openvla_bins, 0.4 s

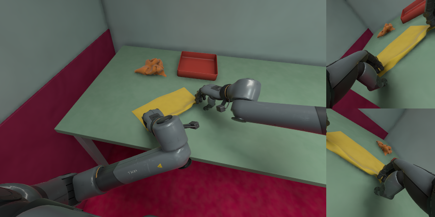R 176 -20 681, -10 54 83, -53 -74 42, 26, tips 17 26 123, 25 68 125, 6 68 125, -15 69 121. L -25 76 599, -6 54 84, 42 78 -47, 26, tips 17 -26 123, 25 -68 125, 6 -68 125, -14 -68 121. Base. Head 13 49. Camera 535, 0 -66 -75

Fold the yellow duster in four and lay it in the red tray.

131 120 112 118 132 123 71 128 128 128 128 128 128 128 128 128 128 128 128 130 120 112 116 131 125 71 128 128 128 128 128 128 128 128 128 128 128 128 128 128 128 128 128
